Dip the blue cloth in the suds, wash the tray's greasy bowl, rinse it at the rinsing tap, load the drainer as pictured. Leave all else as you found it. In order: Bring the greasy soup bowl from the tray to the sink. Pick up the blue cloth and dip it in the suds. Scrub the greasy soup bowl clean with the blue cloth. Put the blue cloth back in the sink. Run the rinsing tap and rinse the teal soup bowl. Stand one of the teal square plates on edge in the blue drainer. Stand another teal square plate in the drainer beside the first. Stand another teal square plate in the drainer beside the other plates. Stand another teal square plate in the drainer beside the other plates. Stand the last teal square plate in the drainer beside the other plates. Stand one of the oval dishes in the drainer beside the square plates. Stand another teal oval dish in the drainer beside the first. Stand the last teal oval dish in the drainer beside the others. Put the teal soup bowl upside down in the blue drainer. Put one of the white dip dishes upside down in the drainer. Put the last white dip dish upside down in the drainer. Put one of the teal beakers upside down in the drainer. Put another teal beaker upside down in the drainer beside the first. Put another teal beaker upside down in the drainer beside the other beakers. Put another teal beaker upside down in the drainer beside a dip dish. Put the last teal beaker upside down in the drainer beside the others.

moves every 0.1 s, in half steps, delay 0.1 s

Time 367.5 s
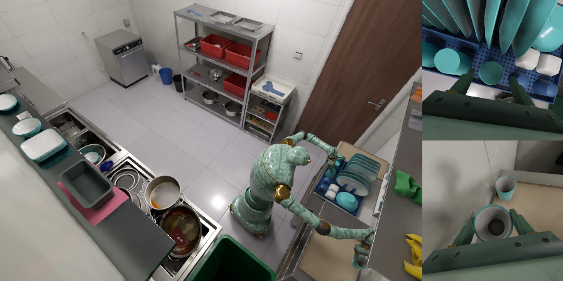C550 R751881309493574433401505516073e683842352 L781896499533590473440498420088e724861573

R495474532494476470500 L472470459483502504500
R496486538495472466500 L468476450479504504500
R496492540493468464500 L467480446476504505500
R495492542494468462500 L467482446474504505500
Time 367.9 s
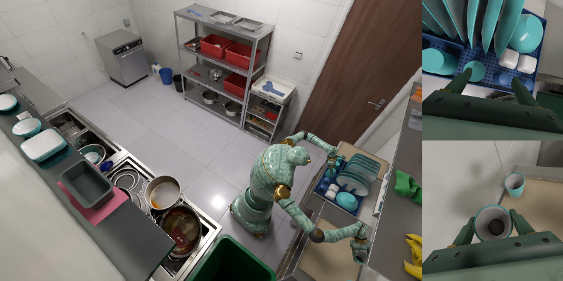C550 R750876317529567431406533493073e666843340 L774890488529585457438482423088e724861573

R495492544494468462500 L467482446474504505500
R497492544493468464500 L467480446476504505500
R496492546493468464500 L467480446476504505500
R494490546494468462500 L465482445474504505500
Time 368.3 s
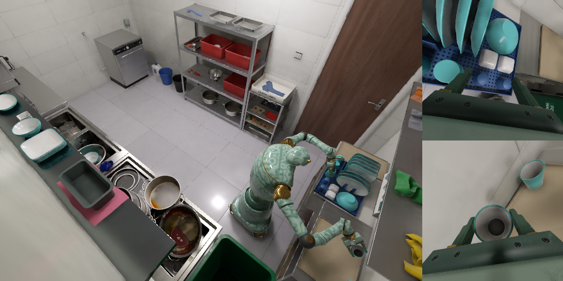C550 R749874327560551439422556471073e651845334 L767886476525577442437467430088e725864571

R494488548494468462500 L467480446474504505500
R492488547493468464500 L466478448474504505500
R492488547493468464500 L466480448476504505500
R492488547494468462500 L466480448476504505500
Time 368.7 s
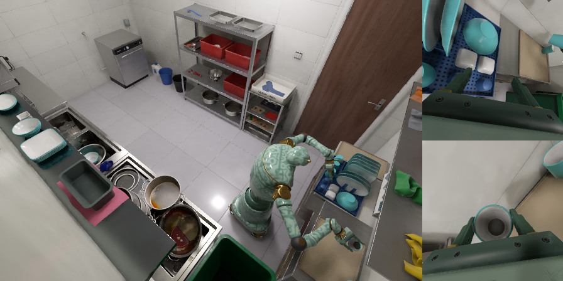C550 R748871337583529453449572453073e638848332 L760882464520566428437453439088e725868569

R489486549492466461500 L467478446474502505500
R489486551492466461500 L466478448474502505500
R487486550494466462500 L466478448476504505500
R487488550493468464500 L466478448476504505500
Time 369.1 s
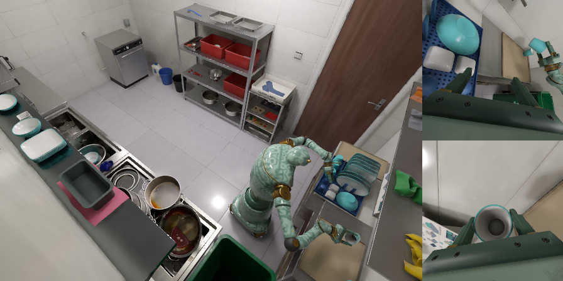C550 R746869346596505471478578442073e629850331 L754878454517555418438441448088e725874564

R485488552492468463500 L466478448475504503500
R485486552492468461500 L468478450475504503500
R483486550492468461500 L468478450474504505500
R483486552492468463500 L466478448474504505500
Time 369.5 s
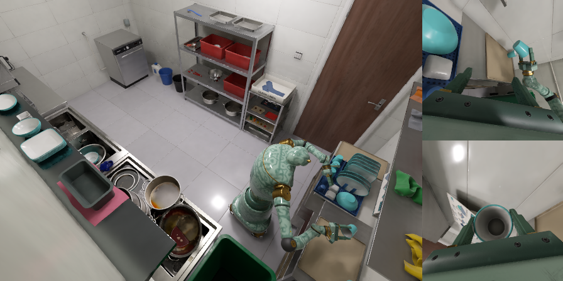C550 R743866356597477494514576436073e627854332 L747874443513540409439431461088e725881557

R480486553493468464500e516516503 L464478447476504505500
R481488551494468462500e524518503 L466480450476502505500
R479486551492466461500 L466478450474502505500e480548451
R477488550492468463500 L467478452474504505500e478546450
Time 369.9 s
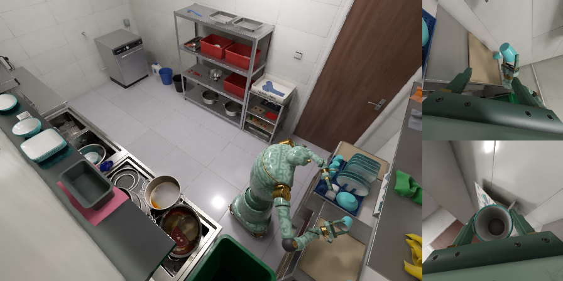C550 R738863367586452517548564439073e631858333 L740869432510523403441423476088e722890548

R477488550494468462500 L465478452474504505500e478542448
R477490550494468462500 L467478452476504505500e476540448
R475490550492468461500 L469478452476502505500
R473490549492468461500 L469478454477502503500
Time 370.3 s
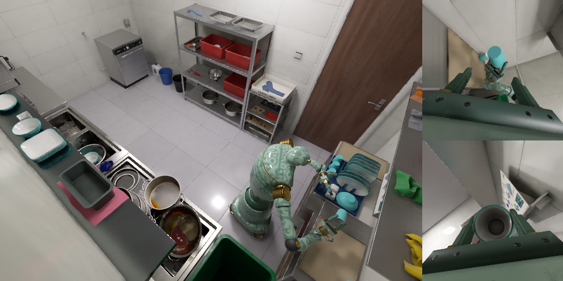C550 R733861378563433539576543451073e639863335 L733864421506506400443418492088e717899537

R473490547493470464500 L471482463481502504500
R476490544495472466500 L481486473487502503500
R480492537494476470500 L489492485492502500500
R484494527496482479500
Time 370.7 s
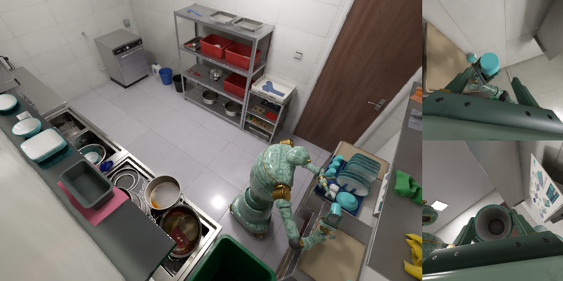C550 R728859387533422553593518469073e647869338 L729862415505495400445417501088e714903530

R490496516499490487500
hold
hold
R500498500500500500500
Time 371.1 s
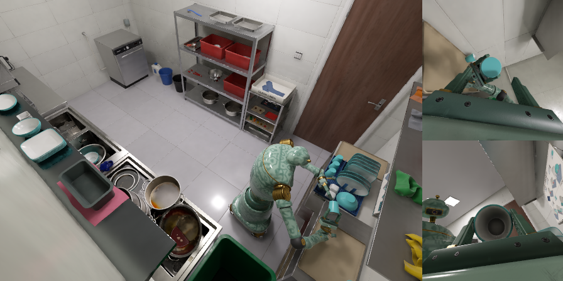C550 R727859389529421555595515472073e649870339 L729861415505495400445417502088e714903530

hold
hold
hold
L499502485500500500490
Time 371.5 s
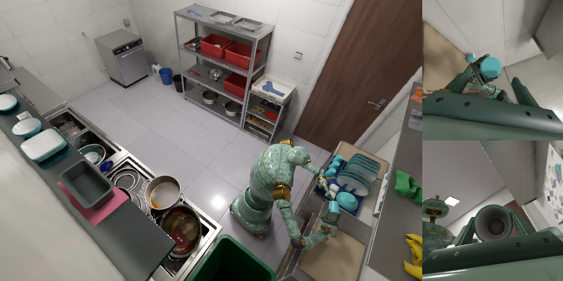C550 R727859389529421555595515472073e650870339 L729861415505495400445417502088e714903530

L498502469
L499504449
L499506436e491506437
L499504438e491504439
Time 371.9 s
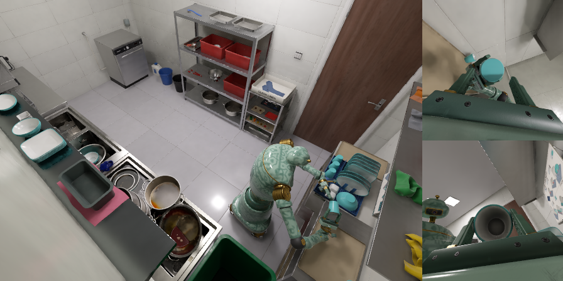C550 R727859389529421555595515472073e650870339 L729863403504495400445417502078e713903520

L499502449
L501500467
L499500484
L499500494
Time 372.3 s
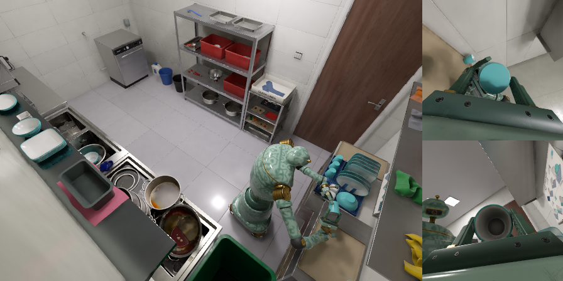C550 R727859389529421555595515472073e650870339 L729863397504495400445417502078e713902513

hold
hold
L500498500500500502460
L500498500500500502460
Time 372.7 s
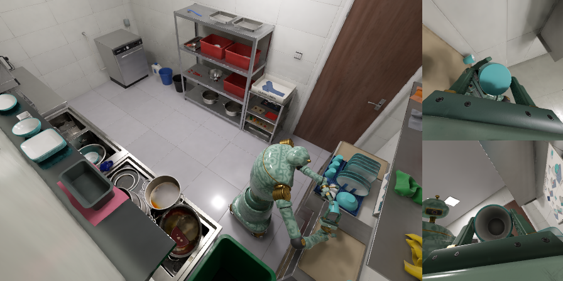C550 R727859389529421555595515472073e650870339 L729863397505495400445416502070e713902512

L500498502500500500460
L500500502500498498490
L500500502500498498490
L500500500500500500490
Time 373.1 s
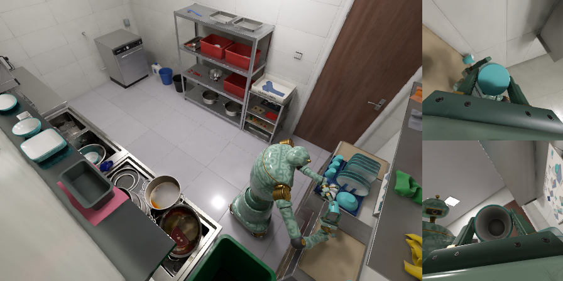C550 R727859389528421555595514472073e650870339 L729863397505495400445416502060e713903512

hold
hold
hold
hold
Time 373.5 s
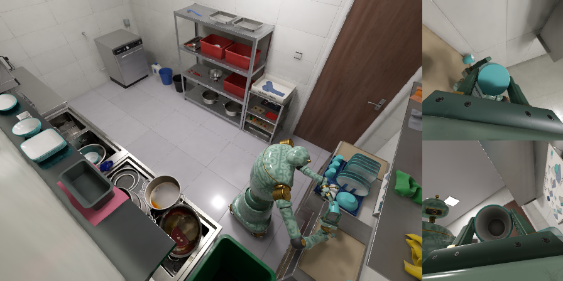C550 R727859389529421555595515471073e650870339 L729863397504495400445416502060e713902513

R498498502500500500521
hold
hold
hold
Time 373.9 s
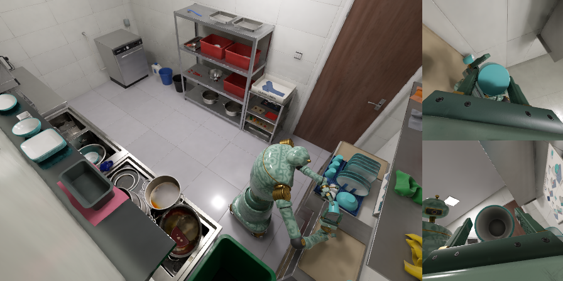C550 R727859389529421555595515471094e649870339 L729863397505495400445416502060e713902513

R496502491 L499496504
R492506478 L502496511
R490512459499502504500 L506496522502498498500
R488516442500506510500 L510496531507498497500
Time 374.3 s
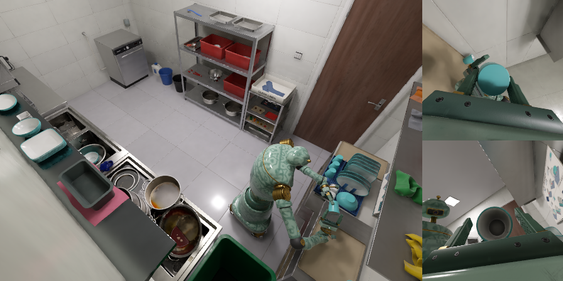C550 R726860384530422555594516471094e647870339 L730863399505496400445417501060e713902514

R491516449499508512500e474480486 L508498528506498499500
R495508474e496476491 L503498515504500499500
R499500494e513474495
Re519474496
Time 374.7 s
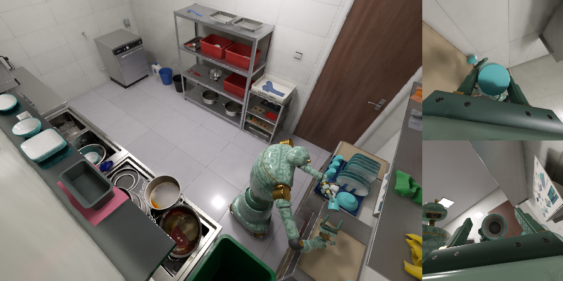C550 R725862377536424554592521468094e645865337 L731862403506499400444417498060e715901518

Re519476496
R498498500500500500491e517474496
R502502480499508512500e492472490 L505502515508498500500
R508508455498516528500e463466484 L509506535519496498500
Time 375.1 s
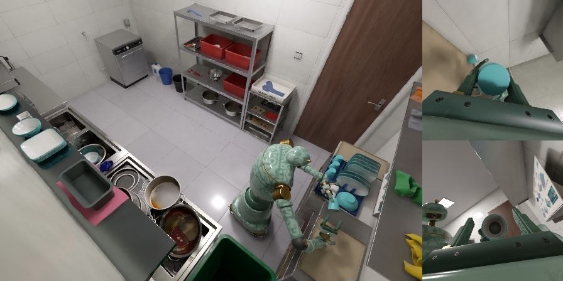C550 R725863375540425553591524465085e647859335 L731863404506501400444417495060e716901518

R510510443496522538500e443464482 L511508545528496496500
R513510441496524540500 L511510545532494495500
R513512439497526540500 L513510546532494495500e533466528
R513512439497526542500 L515510546532494495500e533464528
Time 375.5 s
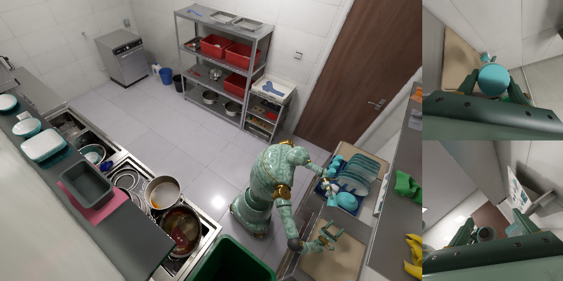C550 R728865363568442545573547451085e635852332 L734865413511522403442422476060e722895525

R511512439497526542500 L515510546532494495500
R509514439495524542500 L513510546532494495500
R510514437495526542500 L514510548531494497500
R510514437497526540500 L512510550531496497500
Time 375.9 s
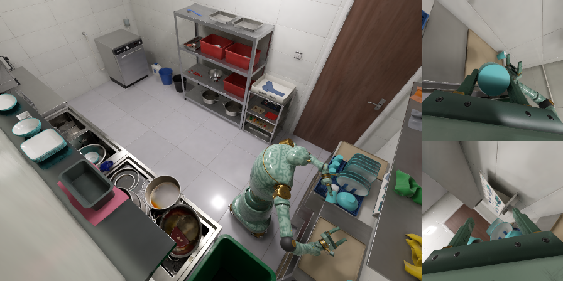C550 R731868349589467531545564438085e621846332 L737868423517543411441432456060e730886531

R509514439497526542500 L512510550532496495500
R507514438497526542500 L514508548532494495500
R504514435497526542500 L514508548531494497500e523450517
R504516435497524542500 L512508550529494496500
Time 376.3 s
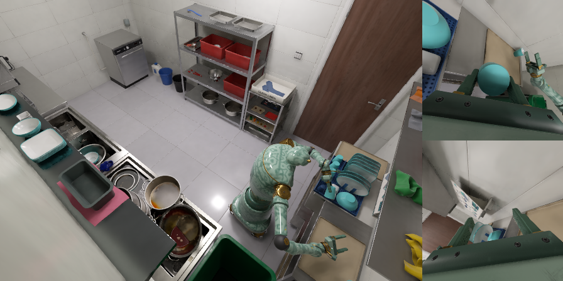C550 R732872334599500512508572431085e612844333 L740870435522564426441449438060e736875536

R502512451497518532500 L508508539523496497500
R500508469498514520500 L507504524517498497500
R501504478499510514500 L505502515511498498500
R500502480499508512500 L503502515509498498500
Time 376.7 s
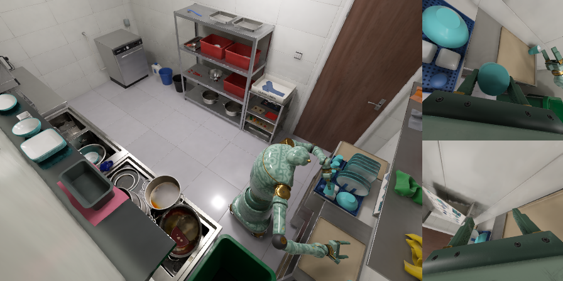C550 R733874328599515503492571430085e610843333 L742871440525571434441457432060e738868539

R499502484499506512500 L503502515509498498500
R497504483499506514500e500504502 L503500515511498498500
R499504477499508514500e500504500 L504500517510498500500
R500508461497516524500e508502500 L508504530519496498500
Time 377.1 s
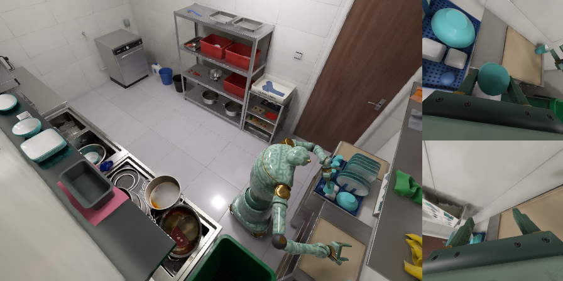C550 R733875323596526497479569430085e610843333 L743872444527576441442464427060e739865539

R502510445496524536500e517492496 L511506545528494496500
R500510434496528540500e528486494 L511506552532494495500
R497512436497526542500e537482490 L513506554531494497500
R495514436497526542500e545482491 L513508554531494497500
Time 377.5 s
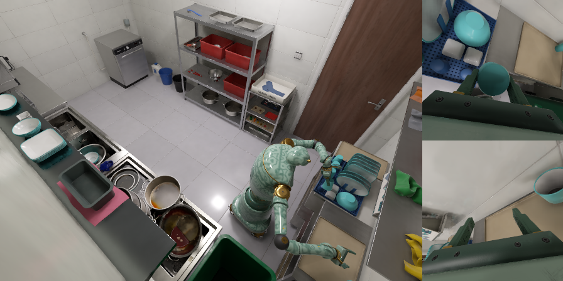C550 R733878310582553479448556436085e615841332 L746874455532586460445483419060e741855542

R495512438497526542500e555470493 L515508552529494496500e505472507
R495512438495526542500e562464495 L520510549526496495500e503474515
R493508435495526544500e570458497 L527516547519496496500
R493510437497526544500 L537522547513498499500
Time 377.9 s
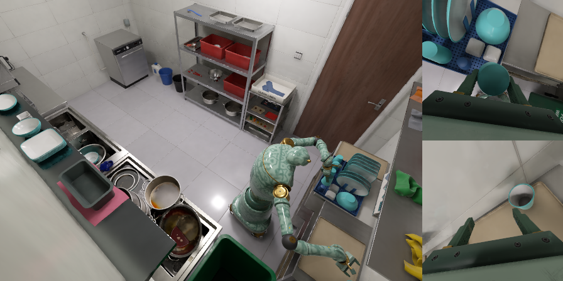C550 R732880298561571466426538445085e628834331 L750876464536590475447498415060e741849546

R493508439497526542500 L543532546
R494508441495526542500 L548536543
R496512444496524540500e596484519 L548536541500498498500e485522523
R500524451497520534500 L548534541e478534536
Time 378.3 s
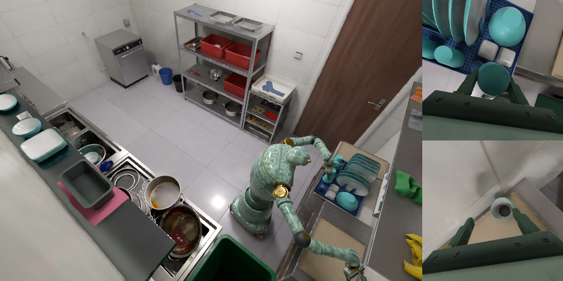C550 R731883284527585455408509462085e647828334 L761885475536591478447500415060e737856554

R507536459497514524500 L543530538
R510536472497508514500 L533522529
R507534485 L520514521
R506522493 L510506510
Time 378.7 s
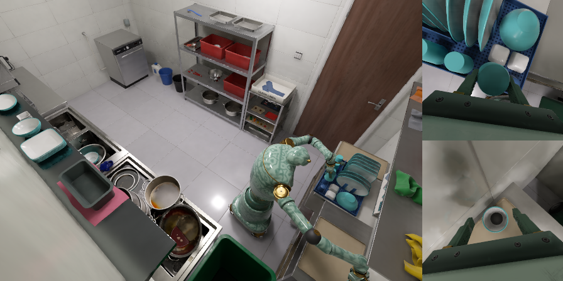C550 R733891278517587454406500466085e660831338 L768889480536591478447500415060e733861560

hold
hold
hold
hold
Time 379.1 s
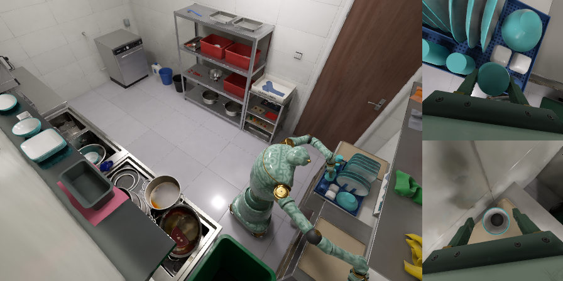C550 R733891278517587453406500466085e661832338 L768889480536591478447500415060e733861560

R498508500 L498510500
R498516500 L498526500
R498530502 L498546500
R498540502 L498556500
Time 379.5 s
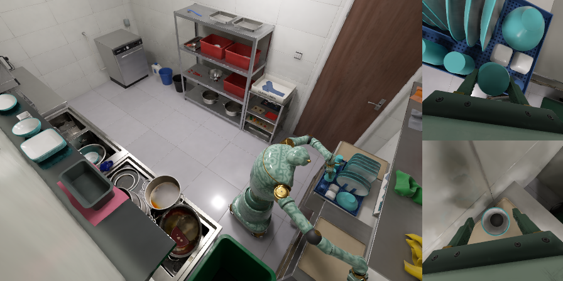C550 R733896278517587453406500466085e661833338 L768897480536591478447500415060e732864560

R496544501 L498558500
R496538501 L498552502
R498530502 L498544502
R498520500500500500500 L498538502
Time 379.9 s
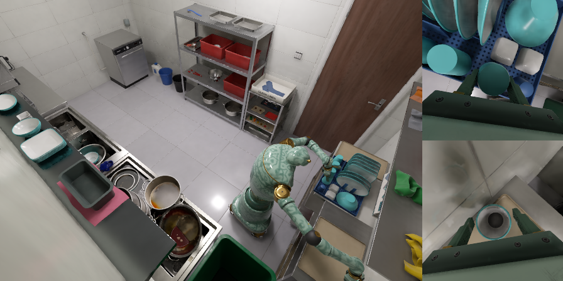C550 R732903278517587453406500466085e661837338 L768906480536591478447500415060e729870561

R498514500 L498530500
R500508500500500500460 L500518500500500500516
R500504502500500500460 L498512502
R500502502500500500460
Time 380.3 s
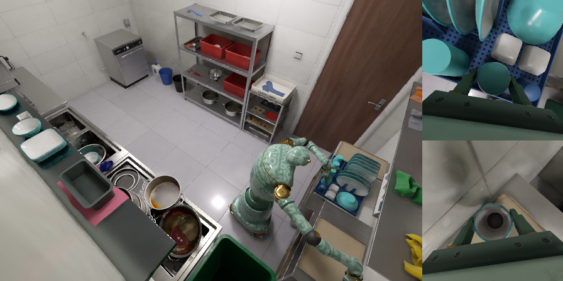C550 R732905278517587453406500466072e662839338 L768911480536591478447500415076e728873561

R498502502500500500490
R498498500500500500490 L498494500
R498484500502500500490 L498482502
R500464500 L495464503
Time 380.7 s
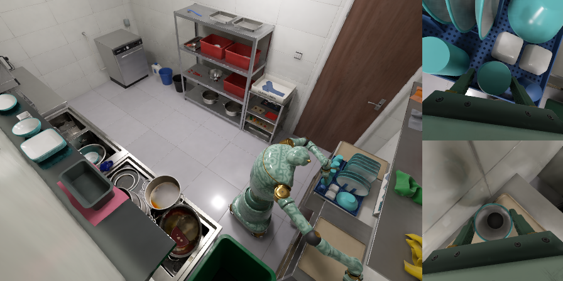C550 R732904278517587453406500466072e662838338 L767910480536591478447500415076e728872561

R500430502 L491442502496500501500
R499408504 L489430496491498504512
R501404515504502499500 L488436481483496513500
R505416532511504498500 L487452466475494519500
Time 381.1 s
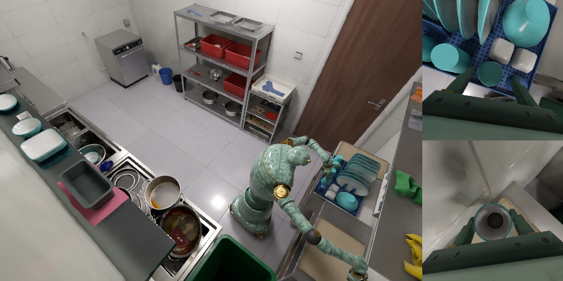C550 R732885280517588455406501467072e659830338 L765896478531590470449489414088e730866562

R511438562519506498500 L485466454466492523500
R516462589527510498500 L487474448462490527500
R518480608535512497500 L487476448461490528500e496524489
R519490619539510498500 L487476448462490527500
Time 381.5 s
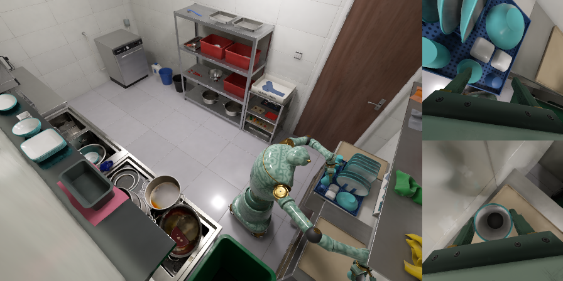C550 R735878296516594470404508473072e659824338 L763891468518585451459461417088e731868560

R520492625542510497500 L485476446462490527500
R520492625542512497500 L487474448460490526500
R520490627542512497500 L487474448460490526500
R520490625540512496500 L488474450462490527500
